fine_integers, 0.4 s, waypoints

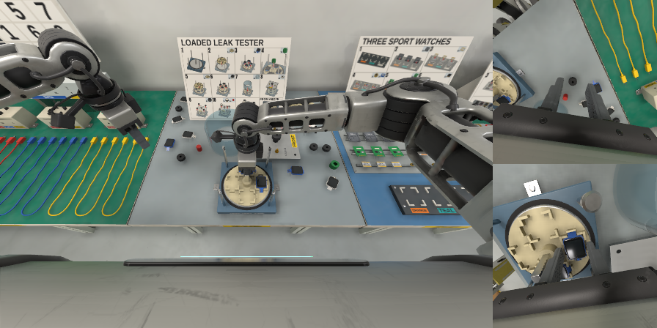R 389 -2 59, 0 0 -100, 100 0 0, 40. L 404 291 186, 0 0 -100, 69 73 0, 39. Base. Head 0 58. Camera 109 0 529, 53 0 -85, 0 -100 0
38948,-204,5895,22204,22177,-41,3984,40394,29086,18580,-11599,-29157,-53,3897,0,0,0,1,10109

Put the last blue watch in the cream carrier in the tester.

39222,-2219,13873,22306,22070,-6,3984,48195,30496,13380,-5877,-30888,-59,5797,-1,0,1,-1,10105
